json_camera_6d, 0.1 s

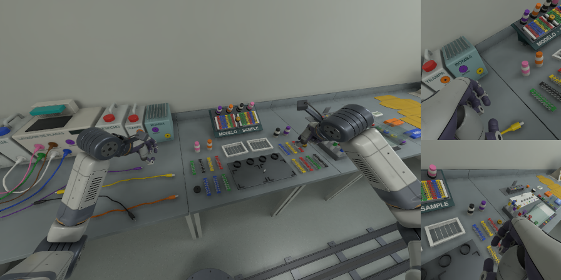R 342 10 553, -21 57 79, 67 -50 55, 13, tips 17 28 106, 17 66 108, 6 44 74, -10 40 66, -22 39 60. L -222 68 568, 29 69 66, 6 68 -73, 13, tips 17 -27 106, 17 -67 108, 7 -44 74, -10 -40 66, -22 -39 60. Base. Head 0 43. Camera 580, 0 -73 -68
{"right": {"position": [0.342, 0.010, 0.553], "rotation": [-0.713, -0.646, 0.274, 0.668, -0.505, 0.547], "gripper": 0.013, "thumb": [0.017, 0.028, 0.106], "index": [0.017, 0.066, 0.108], "middle": [0.006, 0.044, 0.074], "ring": [-0.010, 0.040, 0.066], "little": [-0.022, 0.039, 0.060]}, "left": {"position": [-0.222, 0.068, 0.568], "rotation": [0.955, -0.251, -0.156, 0.060, 0.680, -0.731], "gripper": 0.013, "thumb": [0.017, -0.027, 0.106], "index": [0.017, -0.067, 0.108], "middle": [0.007, -0.044, 0.074], "ring": [-0.010, -0.040, 0.066], "little": [-0.022, -0.039, 0.060]}, "base": [0.000, 0.000, 0.000], "head": [0.000, 0.750]}

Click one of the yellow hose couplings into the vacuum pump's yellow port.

{"right": {"position": [0.342, 0.010, 0.553], "rotation": [-0.713, -0.646, 0.274, 0.668, -0.505, 0.547], "gripper": 0.013, "thumb": [0.017, 0.027, 0.106], "index": [0.017, 0.066, 0.107], "middle": [0.006, 0.044, 0.074], "ring": [-0.010, 0.040, 0.066], "little": [-0.021, 0.039, 0.060]}, "left": {"position": [-0.221, 0.101, 0.599], "rotation": [0.955, -0.251, -0.156, 0.060, 0.681, -0.730], "gripper": 0.014, "thumb": [0.017, -0.026, 0.106], "index": [0.017, -0.068, 0.107], "middle": [0.007, -0.044, 0.075], "ring": [-0.010, -0.041, 0.066], "little": [-0.021, -0.039, 0.060]}, "base": [0.000, 0.000, 0.000], "head": [0.000, 0.750]}
